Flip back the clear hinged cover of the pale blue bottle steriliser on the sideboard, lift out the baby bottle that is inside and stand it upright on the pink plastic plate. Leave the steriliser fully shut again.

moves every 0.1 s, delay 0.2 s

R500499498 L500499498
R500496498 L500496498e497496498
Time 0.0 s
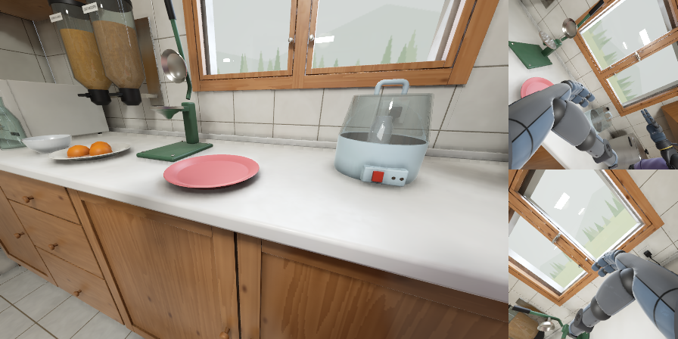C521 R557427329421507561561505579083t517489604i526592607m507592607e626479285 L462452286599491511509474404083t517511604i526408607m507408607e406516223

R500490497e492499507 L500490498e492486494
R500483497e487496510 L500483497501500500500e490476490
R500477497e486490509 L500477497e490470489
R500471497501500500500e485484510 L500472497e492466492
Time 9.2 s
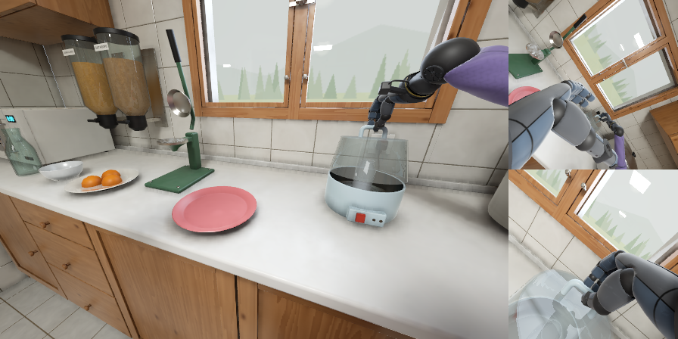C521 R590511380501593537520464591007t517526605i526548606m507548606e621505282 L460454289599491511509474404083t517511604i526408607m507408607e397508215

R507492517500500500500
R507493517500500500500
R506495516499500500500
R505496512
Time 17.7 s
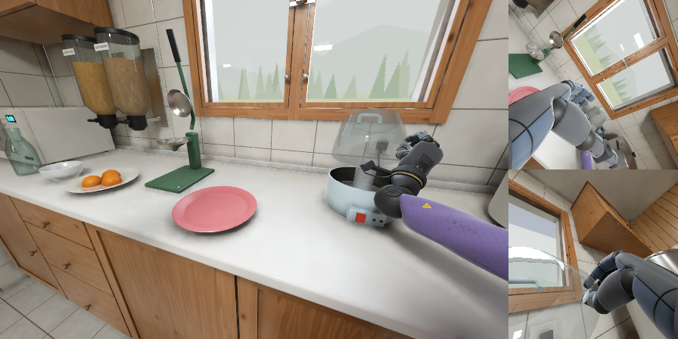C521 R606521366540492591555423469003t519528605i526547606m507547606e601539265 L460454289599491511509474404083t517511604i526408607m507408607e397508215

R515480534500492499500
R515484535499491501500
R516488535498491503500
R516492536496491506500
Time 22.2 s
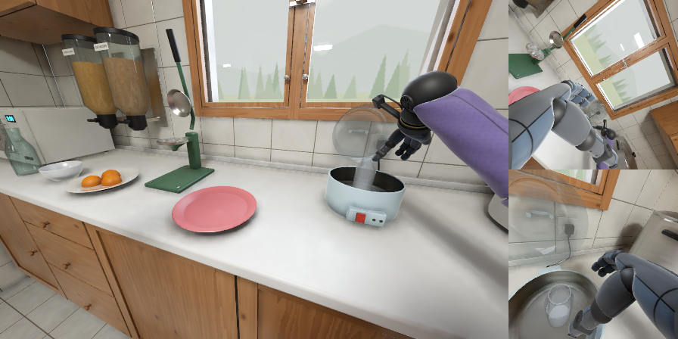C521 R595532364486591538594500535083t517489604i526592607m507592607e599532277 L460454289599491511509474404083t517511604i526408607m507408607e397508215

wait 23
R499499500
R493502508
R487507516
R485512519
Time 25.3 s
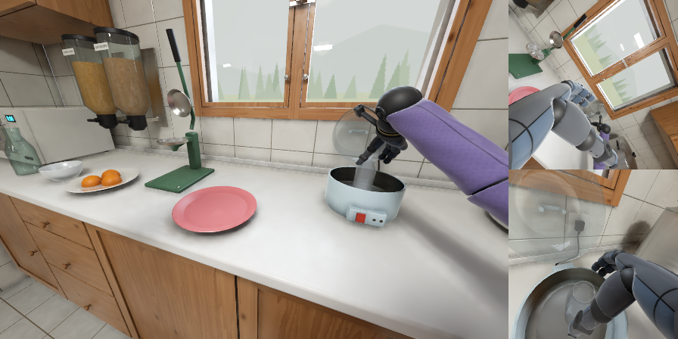C521 R589540373486592538594501535083t517489604i526592607m507592607e592531281 L460454289599491511509474404083t517511604i526408607m507408607e397508215

R498518501
R499511500e501501499
hold
hold
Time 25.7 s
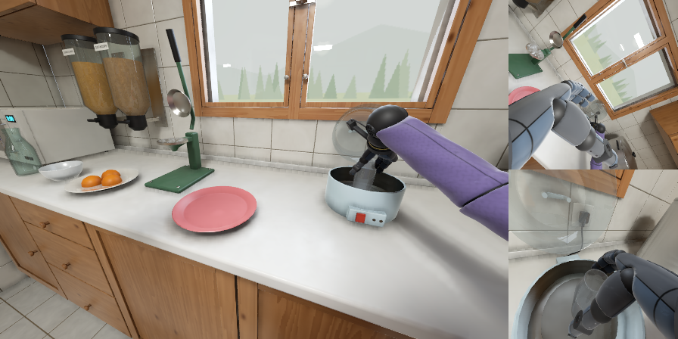C521 R587547375486592538594500535083t517489604i526592607m507592607e591533280 L460454289599491511509474404083t517511604i526408607m507408607e397508215

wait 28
Rt500504501i500498500m500498500
Rt500511502i500495500m500495500
hold
Rt499508501i500495500m500495500
Rt499505500i500495500m500495500
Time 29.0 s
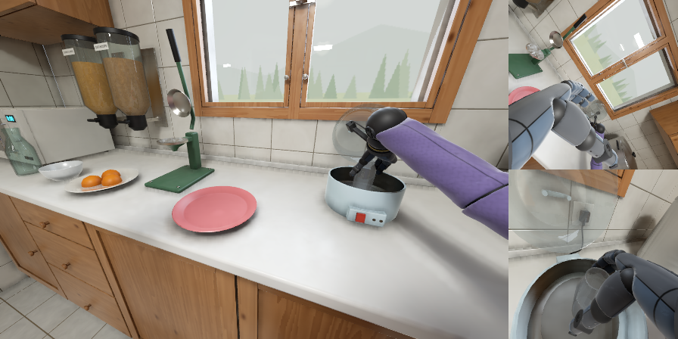C521 R588547375486591538594500535078t517495605i526589607m507589607e591532280 L460454289599491511509474404083t517511604i526408607m507408607e397508215

Rt500504500i500495500m500495500
Rt500504500i500495500m500495500
Rt500505500i500495500m500495500
Rt500505500i500495500m500495500
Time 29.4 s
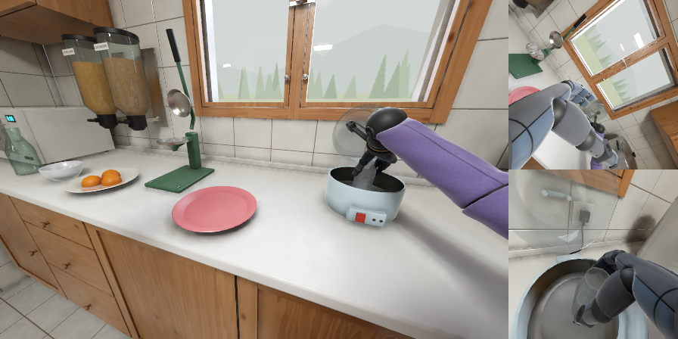C521 R588547375486591538594500535065t517502606i526583607m507583607e591532280 L460454289599491511509474404083t517511604i526408607m507408607e397508215

Rt500504500i500495500m500495500
Rt500504500i500495500m500495500
Rt500504500i500495500m500495500
Ri500495500m500495500
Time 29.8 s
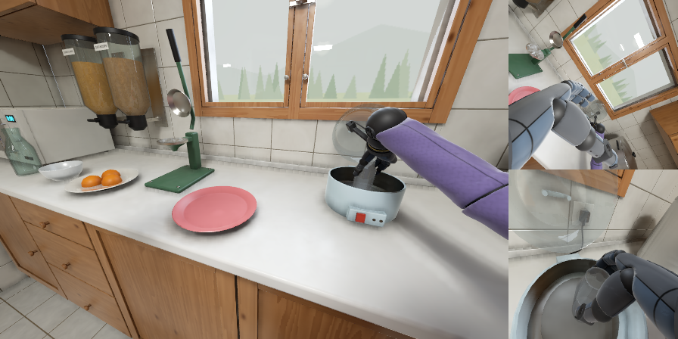C521 R588547375486591538594500535054t517507606i526577607m507577607e591532280 L460454289599491511509474404083t517511604i526408607m507408607e397508215

Rt500503500i500495500m500495500
Rt500499500i500495500m500500499
Ri500495500m500501500
Ri500495500
hold
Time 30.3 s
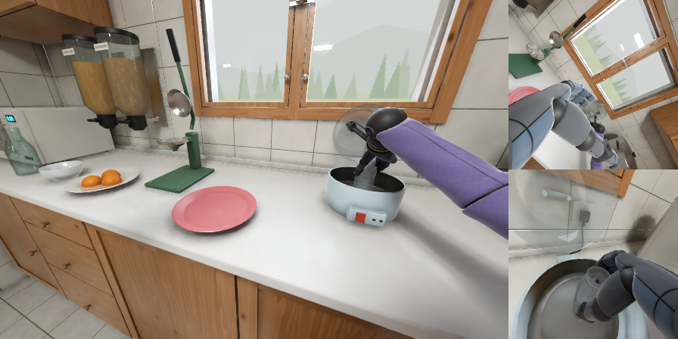C521 R588547375486591538594500535048t517508606i526571607m507571607e591532280 L460454289599491511509474404083t517511604i526408607m507408607e397508215

Ri500495500
hold
Ri500495500
Ri500499500m500499500
Rt500508500i500494499m500497500
Rt501516499i500489498m500494499
Rt501520498i500486497m500493499
R498492498i500487497
R496482496t500519497i500486497m500492499
R492471493
R487465489
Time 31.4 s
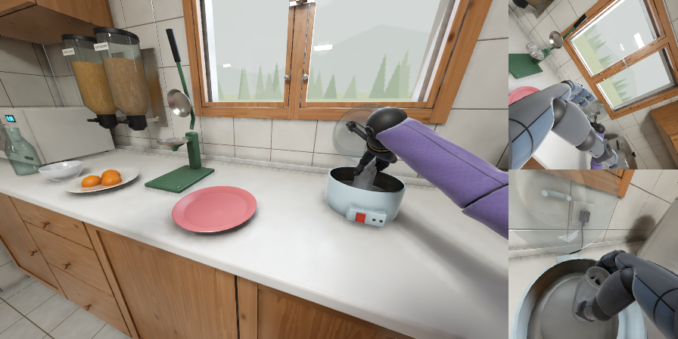C521 R587545374486591538594500535044t518510606i526569607m507569607e591532281 L460454289599491511509474404083t517511604i526408607m507408607e397508215

R479466487500499500500
R471470488500498500500
R462479491500495500500
R453490494500493499500
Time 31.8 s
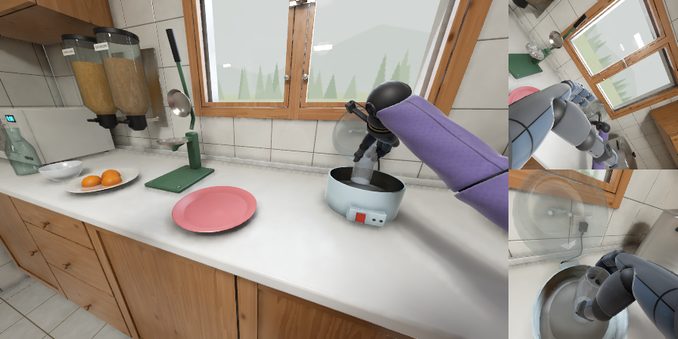C521 R580532370485591538593500536043t518510606i526569607m507569607e587530284 L460454289599491511509475404083t517511604i526408607m507408607e397508215

R448497496500491500500e477499506
R447498497500491500500e477498506
R450501497500491500500
R453504497500491500500
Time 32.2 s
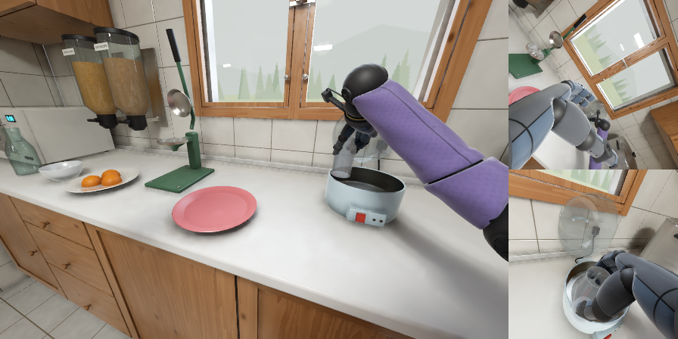C521 R560528368481591536589500546043t518510606i526569607m507569607e578529286 L460454289599491511509474404083t517511604i526408607m507408607e397508215

R457507497500492500500t498519497
R456509497500492501500
R457509497500492501500
R458509497501491500500
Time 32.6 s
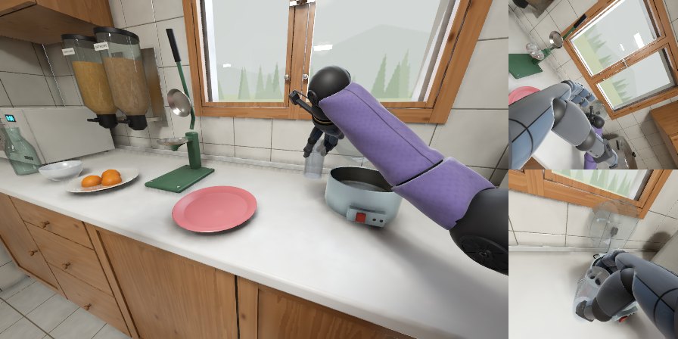C521 R539531367477592533583500556043t518510606i526569607m507569607e568530286 L460454289599491511509475404083t517511604i526408607m507408607e397508215

R457510497501491500500
R458510497500492500500e480495500
R458509497500492500500e483492503
R458509497500491500500e486490506
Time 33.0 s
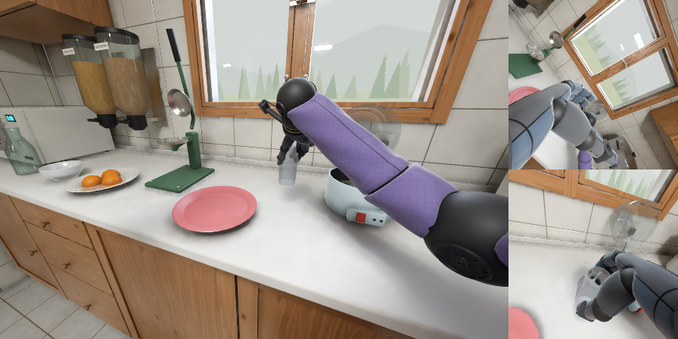C521 R520536366473591530575500566043t517510606i526569607m507569607e559529285 L460454289599491511509475404083t517511604i526408607m507408607e397508215

R458510497500491501500e483491504
R458509497500492501500e478491501
R458509497500492500500
R458509497500492500500
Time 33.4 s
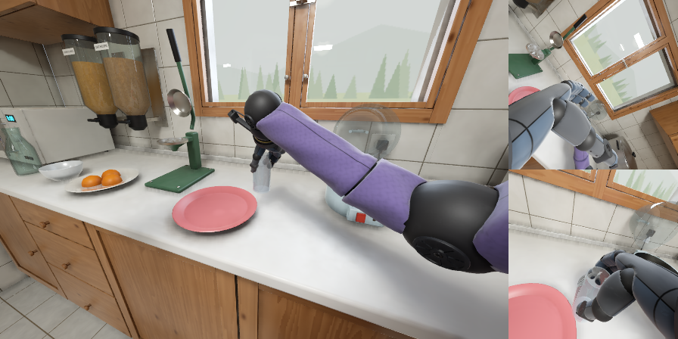C521 R502541365469591526566500575043t517510606i526569607m507569607e552526286 L460454289599491511509474404083t517511604i526408607m507408607e397508215

R459509497500492500500
R458509497501491500500
R463507497501492501500e478483502
R471506497500494501500e484482504
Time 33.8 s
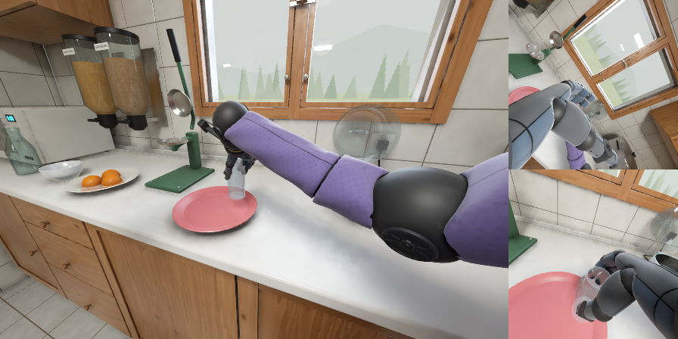C521 R483546364467592522556500583043t517510606i526569607m507569607e540521285 L460454289599491511509475404083t517511604i526408607m507408607e397508215

R484503499e489486503
R495500499500499500500
hold
hold
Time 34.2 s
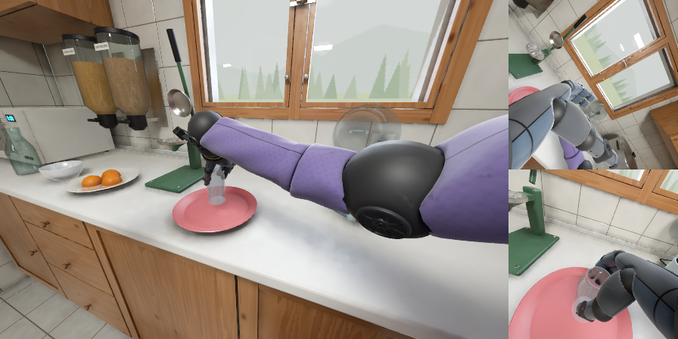C521 R472548363465591520550500587043t517510606i526569607m507569607e536516286 L460454289599491511509475404083t517511604i526408607m507408607e397508215

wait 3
R502499499
hold
hold
R501507499e501498502
R501515499e502498502
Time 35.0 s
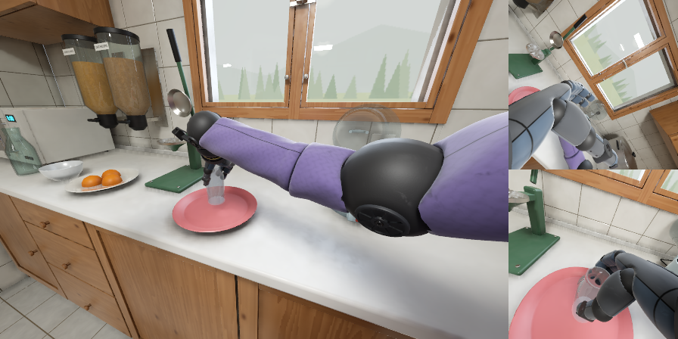C521 R472549363465591520550500587043t517510606i526569607m507569607e536516286 L460454289599491511509475404083t517511604i526408607m507408607e397508215

R502515499e500499501
R502511499e498499499
R502509499e498498499
R501507498e498497500
